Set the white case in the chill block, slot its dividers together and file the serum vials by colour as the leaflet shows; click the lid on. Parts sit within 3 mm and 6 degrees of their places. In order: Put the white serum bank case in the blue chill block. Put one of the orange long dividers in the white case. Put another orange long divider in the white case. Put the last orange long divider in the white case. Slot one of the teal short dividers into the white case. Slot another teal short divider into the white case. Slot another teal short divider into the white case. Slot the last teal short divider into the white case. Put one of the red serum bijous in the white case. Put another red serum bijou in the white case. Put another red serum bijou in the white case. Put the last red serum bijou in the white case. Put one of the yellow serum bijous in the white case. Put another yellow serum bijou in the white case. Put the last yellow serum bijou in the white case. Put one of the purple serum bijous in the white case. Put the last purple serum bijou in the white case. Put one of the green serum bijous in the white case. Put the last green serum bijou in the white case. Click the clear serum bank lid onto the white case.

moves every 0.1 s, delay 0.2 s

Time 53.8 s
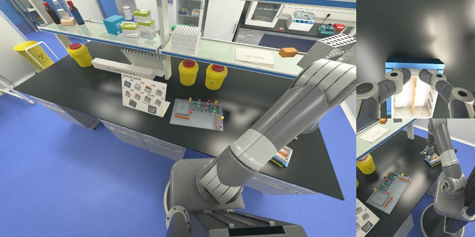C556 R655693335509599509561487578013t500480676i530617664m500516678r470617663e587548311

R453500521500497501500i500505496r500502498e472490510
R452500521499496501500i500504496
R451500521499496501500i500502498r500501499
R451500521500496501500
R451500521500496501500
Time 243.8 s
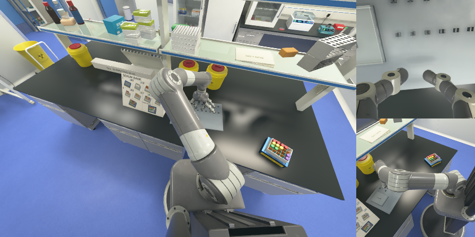C556 R541691407505600498596495473024t500475676i530620661m500523678r470625657e488576336

R460503526501495500500i500503497e490517502
R462506523501496501500i500503497e491519503
R467510520501497501500i500503497
R480514514
R490515507501499501500i500505496
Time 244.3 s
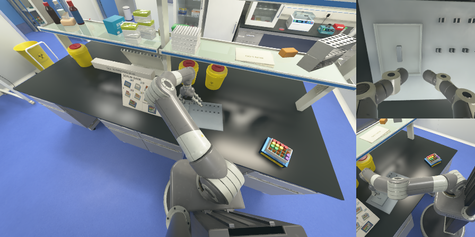C556 R516694423505600499598495482024t500475676i530617664m500523678r470625657e483588338

R497509502i500506495
R500502501
R500499500500500500500i500505496
Ri500505496
Ri500505496
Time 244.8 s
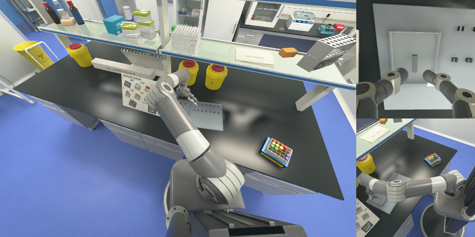C556 R511699426504600499598496483024t500475676i530619662m500523678r470625657e482591339

R501500500i500503497
hold
R501500500
R501500500
hold
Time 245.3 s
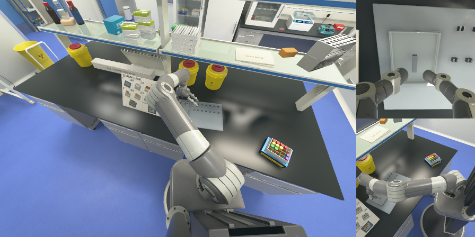C556 R511699426504600499598496483024t500475676i530624658m500523678r470625657e482591339

hold
hold
R501506500500499500500
R501514500500498500500
R500519500
R499519500t500504500m500497500
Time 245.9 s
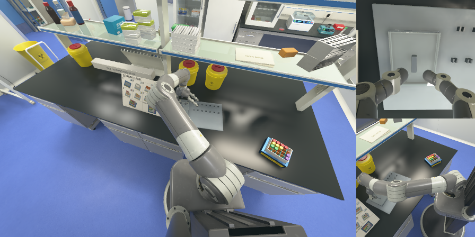C556 R512700426504600499599496483024t500475676i530624657m500523678r470625657e483591339

R500517499m500496500
R501514499t500504500
R501508500t500504500m500496500
Rt500504500m500496500
Rt500504500m500496500
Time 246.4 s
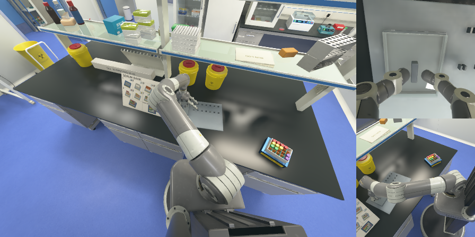C556 R512710425504600499599496485017t500479676i530624657m500519678r470625657e483597341

Rt500501500m500496500
Rt500499500m500496500
R500499500m500496500
R500491500t500503499m500496498r500499501
R500480499t500511496i500494505m500486493r500495504
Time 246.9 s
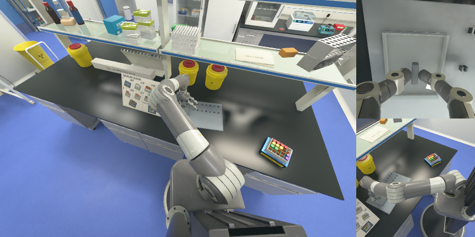C556 R512710426504600499599496485010t500480676i530624657m500514678r470625657e483597341

R503468498500499500500t500518493i500493506m500476488r500493506
R508461495500498500500t500518492i500492506m500477488r500493506
R516461490500497500500t500498502i500504496m500505504r500504497e502472490
R524466485500496500500t500500502m500503504
R533474480499495500500
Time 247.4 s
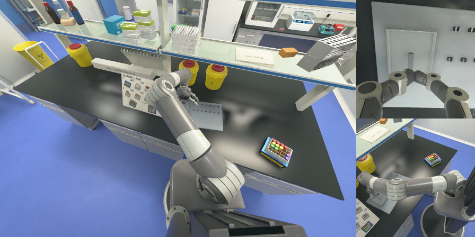C556 R514695424504600500599496487000t500487674i530617663m500505674r470618662e483588338

R540482476499494500500t500503501m500499502
R543491474499493500500t500504500
R544496472499492500500t500505500i500501500m500498500
R545499472499492499500t500508497i500499501m500488495r500499501
R546500472500493499500t500509496i500493506m500484493r500493506e518484500
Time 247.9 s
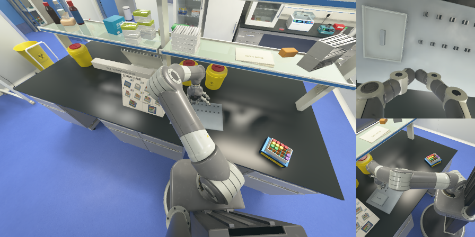C556 R537684410504600501600496500000t500488676i530625656m500508679r470624657e491569334

R545500472500493500500t500503498m500494497r500492507e520485501
R545499472499492500500t500503499i500492506m500495498r500492507
R546499472499492499500t500502499i500492506
R546500472500493499500i500493505m500495498r500498501
R545500472500493500500i500495504
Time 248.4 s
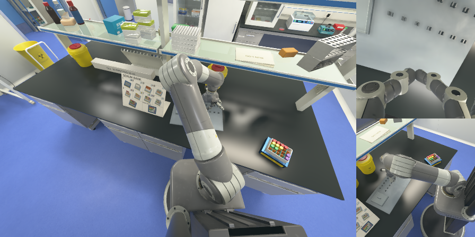C556 R562684394504600501599496515000t500488676i530616664m500508678r470616665e504559334

R545500472499493500500i500496503
R546500472499493499500i500498501m500496498r500497502
R545500472500492499500r500495503e530493502
R545499472500492500500
R546499472500493500500
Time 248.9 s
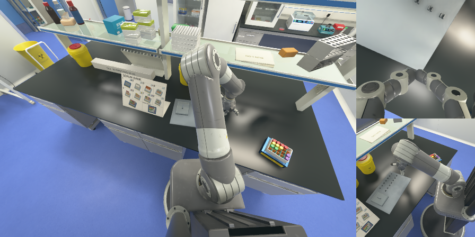C556 R585684380504600501596496528000t500488676i530610668m500508678r470614666e518554334

R546500472500493500500t500502498
R545500472500493499500
R545500472500493499500m500496498
R545500472500492500500t500502499
R545499472500492500500e534502498
